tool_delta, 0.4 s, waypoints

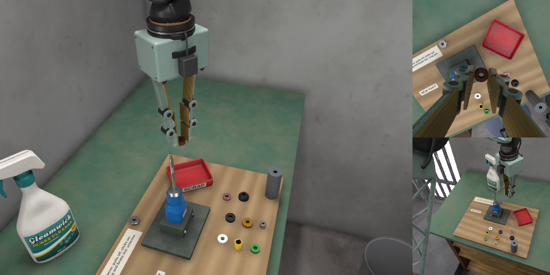R -64 466 607, 1 100 -1, 80 0 60, 25. Camera 727, 0 62 78, 100 0 0

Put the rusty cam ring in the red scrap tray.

R563561640500502534494
